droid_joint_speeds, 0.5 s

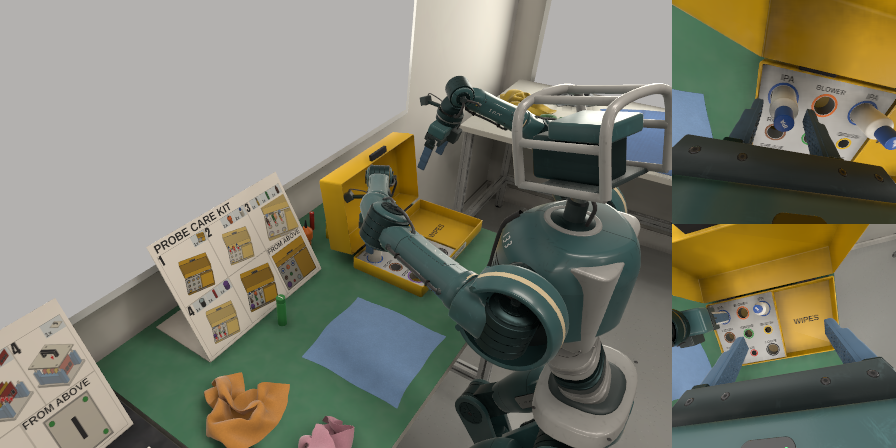R joints 97 60 -67 104 -91 106 -138, 470 -305 1077, 27 0 -96, 2 -100 1, 98. L joints 98 -13 -109 50 -70 79 -121, 512 -104 880, 0 0 -100, 0 -100 0, 52. Torso joints 331. Base. Camera -109 932 1753, 49 -67 -56, -81 -59 0

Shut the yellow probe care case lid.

[0.00, 0.00, 0.00, 0.00, 0.00, 0.00, 0.00, 0.11, 0.19, 0.08, 0.12, 0.10, 0.07, 0.16, 0.03, 0.53, 0.000, 0.000, 0.000, 0.000]
